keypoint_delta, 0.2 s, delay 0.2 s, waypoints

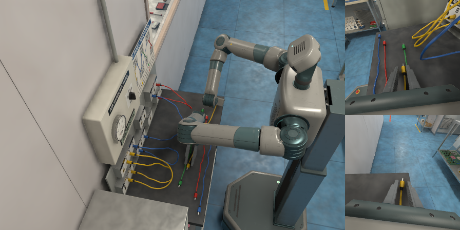R 235 1493 1417, 30 70 64, 91 -1 -42, 30. L 28 1488 939, -21 70 -68, -96 0 30, 26. Base. Camera 1515, -3 75 66, 100 4 0

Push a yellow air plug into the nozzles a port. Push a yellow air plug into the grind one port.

R500504501500500498500500498 L510509496500501502500500501 B500500500
